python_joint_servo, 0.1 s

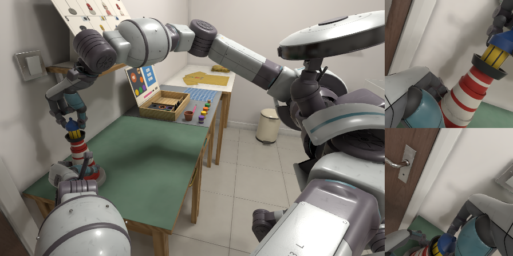R joints 149 11 -101 81 79 -73 72, 851 152 1042, 0 0 -100, 100 3 0, 19, tips 15 32 153, 23 86 154, 9 56 78. L joints 120 60 -99 103 64 -11 91, 850 161 870, 15 -86 -50, -99 -16 -2, 65, tips 25 -15 153, 31 -98 154, 6 -102 154. Torso joints 284. Base. Camera 358 620 1359, 19 -85 -49, -97 -23 3
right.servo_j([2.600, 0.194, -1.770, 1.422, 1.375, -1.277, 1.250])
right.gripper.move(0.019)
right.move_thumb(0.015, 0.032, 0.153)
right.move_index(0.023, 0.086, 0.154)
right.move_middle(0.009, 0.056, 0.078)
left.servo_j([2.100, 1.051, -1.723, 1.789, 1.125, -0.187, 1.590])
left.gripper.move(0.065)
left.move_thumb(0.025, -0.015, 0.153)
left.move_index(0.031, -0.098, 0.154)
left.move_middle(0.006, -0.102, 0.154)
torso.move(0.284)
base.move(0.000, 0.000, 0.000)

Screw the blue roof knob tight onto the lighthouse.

right.servo_j([2.608, 0.168, -1.781, 1.401, 1.369, -1.330, 1.327])
right.gripper.move(0.004)
right.move_thumb(0.026, 0.059, 0.145)
right.move_index(0.026, 0.060, 0.147)
left.servo_j([2.092, 1.043, -1.729, 1.781, 1.128, -0.193, 1.594])
left.gripper.move(0.050)
left.move_thumb(0.023, -0.043, 0.149)
left.move_index(0.029, -0.080, 0.151)
left.move_middle(0.006, -0.092, 0.153)
